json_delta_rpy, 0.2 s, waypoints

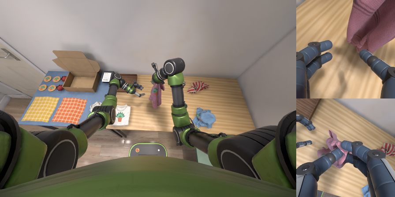R 551 -66 405, 55 -3 -84, 43 -85 31, 0, tips 0 -11 144, 12 1 146, -12 1 145. L 580 50 188, 18 -77 -62, -94 -31 11, 45, tips 0 32 145, 12 -30 147, -12 -30 147. Base. Head 0 63. Camera 98 1 1003, 45 0 -89, 0 -100 0

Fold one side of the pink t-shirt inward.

{"right": {"position": {"x": -5.6, "y": 10.4, "z": 1.3}, "rotation": {"roll": 0.1, "pitch": 0.0, "yaw": 0.1}, "thumb": {"thumb_x": 0.0, "thumb_y": 27.5, "thumb_z": -16.6}, "index": {"index_x": 0.0, "index_y": -22.0, "index_z": -13.3}, "middle": {"middle_x": 0.0, "middle_y": -19.2, "middle_z": -11.3}}, "left": {"position": {"x": -0.9, "y": -3.1, "z": -5.7}, "rotation": {"roll": -1.9, "pitch": -3.0, "yaw": -4.5}, "thumb": {"thumb_x": 0.0, "thumb_y": -0.3, "thumb_z": 0.1}, "index": {"index_x": 0.0, "index_y": -0.4, "index_z": 0.1}, "middle": {"middle_x": 0.0, "middle_y": -0.4, "middle_z": 0.1}}, "base": {"forward": 0.1, "left": -0.1, "turn_left": 0.0}}
